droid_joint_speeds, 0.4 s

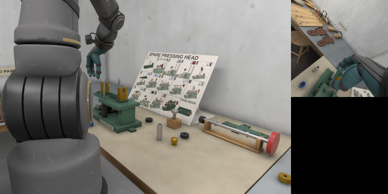R joints -61 9 -17 104 41 46 -69, 307 376 1008, 1 1 -100, -1 100 1, 35, tips 13 16 104, 18 63 105, 3 63 105. Torso joints 510. Base. Camera -16 -294 1117, 63 73 -25, 76 -64 3

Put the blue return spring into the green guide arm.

[0.13, 0.18, 0.21, 0.59, 0.78, -0.57, -0.89, 0.56, 0.000, 0.000, 0.000, 0.000, 0.000, 0.000, 0.000, 0.000, 0.000, 0.000, 0.000, 0.000, 0.000]
